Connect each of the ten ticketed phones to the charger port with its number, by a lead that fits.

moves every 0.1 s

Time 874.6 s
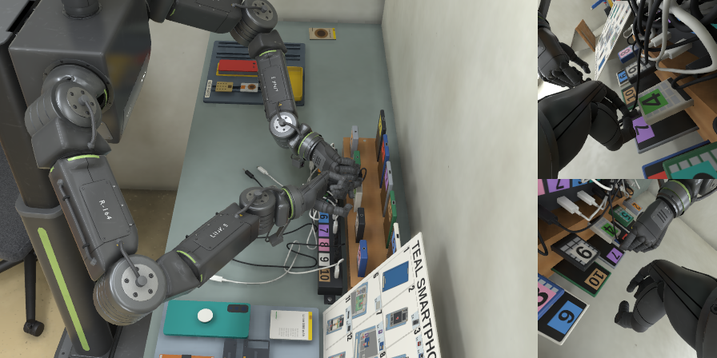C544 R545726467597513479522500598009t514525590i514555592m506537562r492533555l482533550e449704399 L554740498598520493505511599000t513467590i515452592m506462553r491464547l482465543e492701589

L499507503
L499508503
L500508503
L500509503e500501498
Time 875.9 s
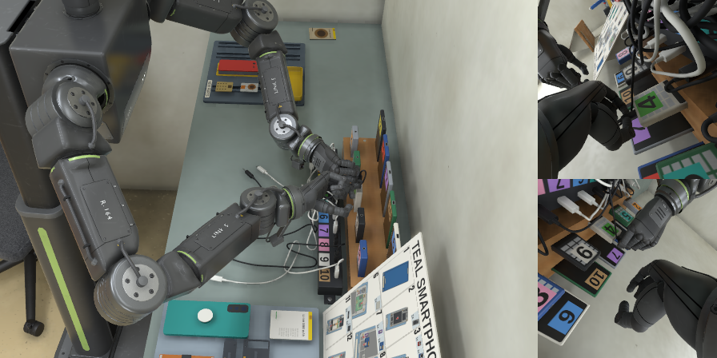C544 R545726467597514479522500598009t514525590i514555592m506537562r492533555l482533550e449704399 L554741498598520493504511599000t512466589i515451592m506462553r491464547l482465543e492701589

hold
L499499501
L499500500
Lt505482486i505521484m500501502r500500501l500501501
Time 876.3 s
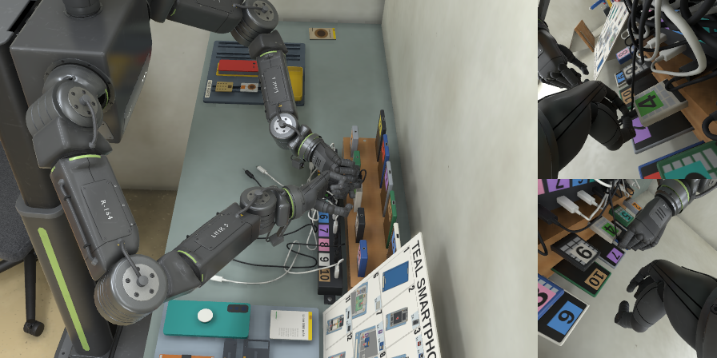C544 R545726467597514479522500598009t514525590i514555592m506537562r492533555l482533550e449704399 L554741498598520493505511599000t513466590i515452592m506462553r491464547l482465543e492701589

Lt503496497i502507495m500502506r500502503l501502503
Lt502508501i500495499m500500507r500502507l501502506
Lt502509502i499493500m500499506
Lt501510501i498493500m500500505
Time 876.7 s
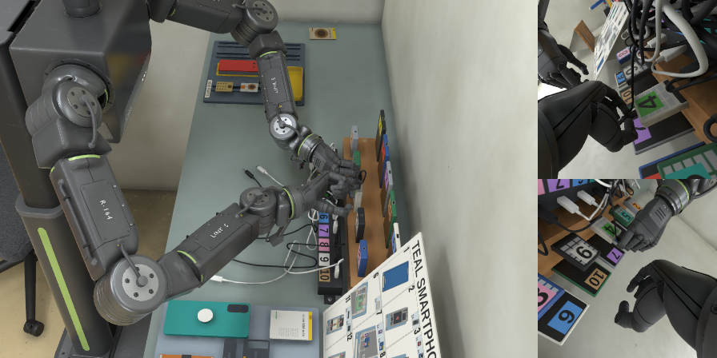C544 R545726467597514479522500598009t514525590i514555592m506537562r492533555l482533550e449704399 L554741498598520493505511599004t515472590i516448591m506463559r491466553l482467548e492701589

Lt500505500i498495500r500500502
Lt500501500i499497500l500500501
L498499501
L493497501t500499500
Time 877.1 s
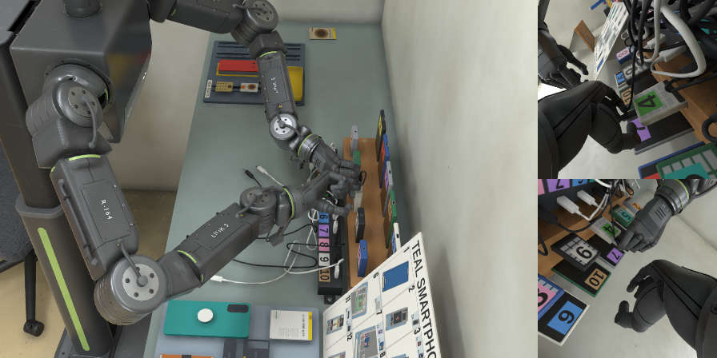C544 R545726467597514479522500598009t514525590i514555592m506537562r492533555l482533550e449704399 L553741498598520493505511599010t515476591i514444591m506464563r491466555l482467550e492701589

L487494501i500500501
L478491502i500501501
L474489503i500502500
L478491502
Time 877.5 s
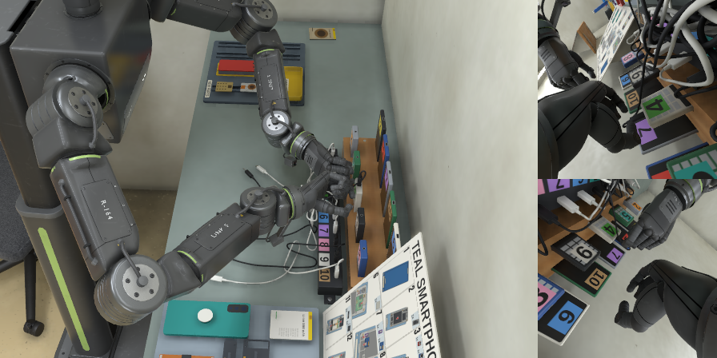C544 R545726467597514479522500598009t514525590i514555592m506537562r492533555l482533550e449704399 L548739498598520493505511599009t515476590i514444592m506464563r491466555l482467550e492701592

L487495502
Li500501500
hold
hold
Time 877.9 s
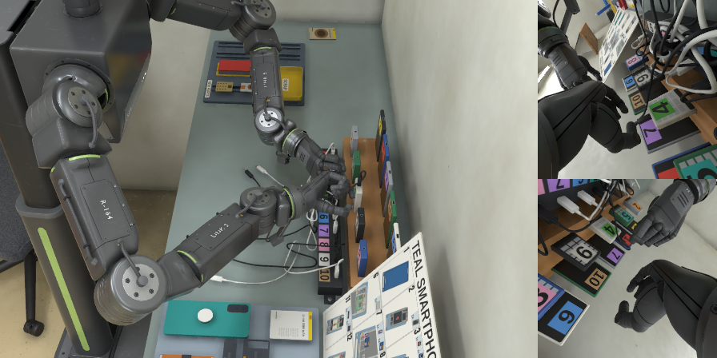C544 R545726467597514479522500598009t514525590i514555592m506537562r492533555l482533550e449704399 L545738499598520493505511599008t515476590i514445592m506464563r491466555l482467550e491701593

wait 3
L499499500
hold
hold
R492501501500498503500 L490499504501500503500i500501500e501495504
R483502503500496506500 L481498510502500505500t499499500e500490511
R472504504501493511500 L468498518504501509500t500495498i501506498m500500499l500500499
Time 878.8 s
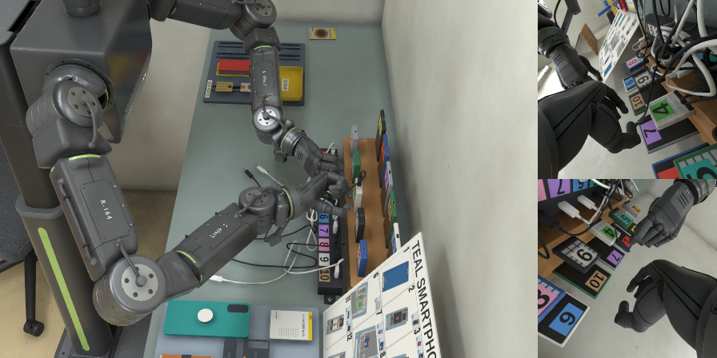C544 R544727467597515479521500598009t514525590i514555592m506537562r492533555l482533550e448702398 L544738499597522493504510599008t515475590i515446592m506464563r491466555l482467550e491699594

R463505506501490515500 L460497525506501511500t500499500i500502500m499500500l501500500
R457507508502488518500 L453500531507501515500t501496498i501505498m500500499
R455508510502488521500 L452504537507502517500t501489495i502511494m500500498r500500498l500500498e487479536
R455510512502490523500 L456512543507503519500t500499501i500500501m500500501r500500501l500500501e482479539
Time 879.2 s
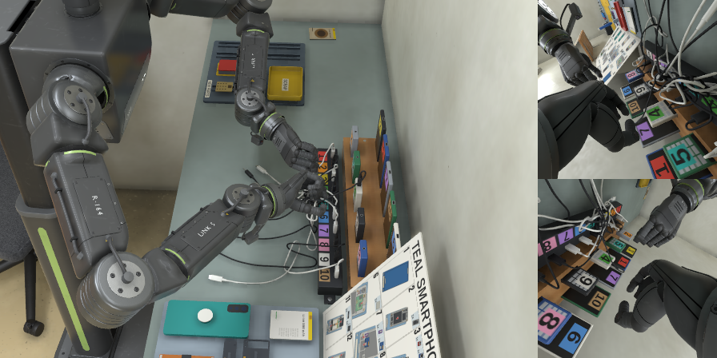C544 R530729470594534492508501600009t514525590i514555592m506537562r492533555l482533550e445694392 L529738508593537494505504600000t515470588i516452589m505464561r491466555l482467550e488694604

R458511514502493524500 L461519547505504520500t500496499i501505499m500500499r500500499l500500499e477479541
R462512517503496525500 L468526550504504521500t499504503i499495503m500500501r500500501l500500501
R466513520503498525500 L474531551503504521500t500498499i500504499
R471513523502501525500 L482536551503504521500t501490495i502510495m500500498r500499498l500500498
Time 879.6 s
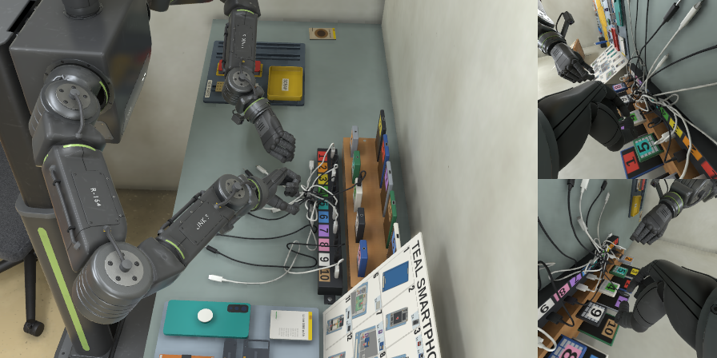C544 R517734475582557499502500600009t514525590i514555592m506537562r492533555l482533550e447686390 L517746524582557492509500600000t515469589i516453590m505464562r492466555l482467550e480688617

R474513524502503525500e528489511 L489540548502504521500t500497501i500502501m500500501r500500501l500500501
R478513525501505525500e531493514 L500542538502503519500t500498502i500501502r500500501
R480514526501506525500 L509540527502502516500t500498502i500501502
R483517527502507525500 L510528515t500499500i500501500
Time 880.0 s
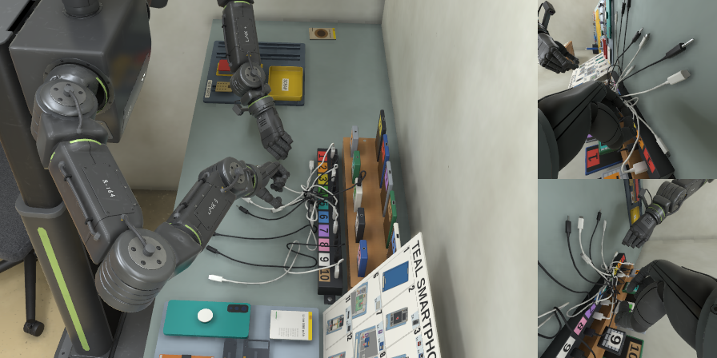C544 R509739483563578496507499600009t514525590i514555592m506537562r492533555l482533550e456684394 L515760537567573491513501599000t515466590i516456592m506464562r492466556l482467550e474685623

R484520529502509524500 L506515506501500505500t500498499i500503499m500500498r500500498l501500498
R488524532503511523500
R490528535503512521500 L499500500m500500497r500500497
R495532537504513518500 Lm500500498l500500498
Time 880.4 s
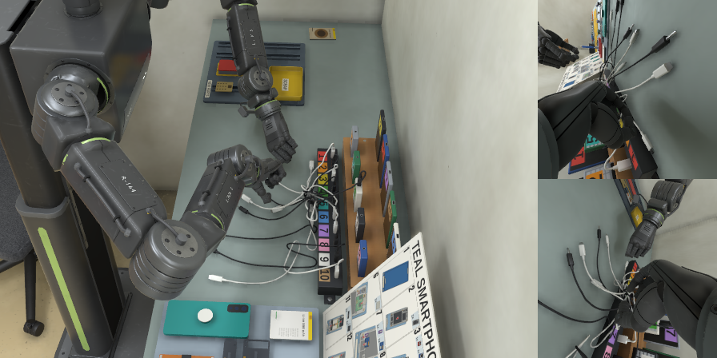C544 R504747493539592493518500598009t514525590i514555592m506537562r492533555l482533550e466689403 L517764539564576491513500599000t514466590i516457592m506464560r492466554l482467549e475685622

R498531534504513515500 Lt500497499m500500498r500500498
R500522524503510510500 Lm500500498r500499498l500499498
hold
R499503504
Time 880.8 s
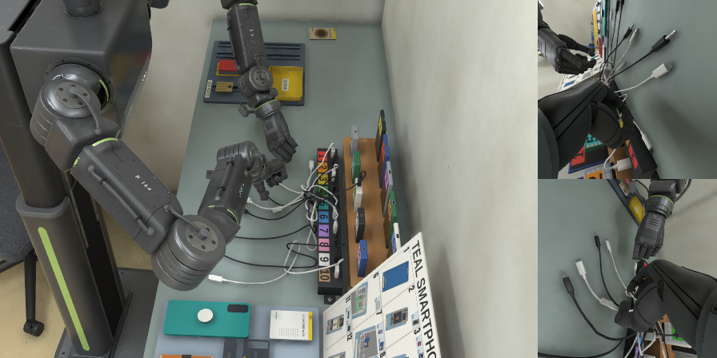C544 R504756502525597492530500595009t514525590i514555592m506537562r492533555l482533550e471697412 L517764539564576491513500599000t514466591i516457592m506464558r492466551l482466546e475685622

Li501503498
hold
Lm500499500
Lt501498499i500502499
R499500499
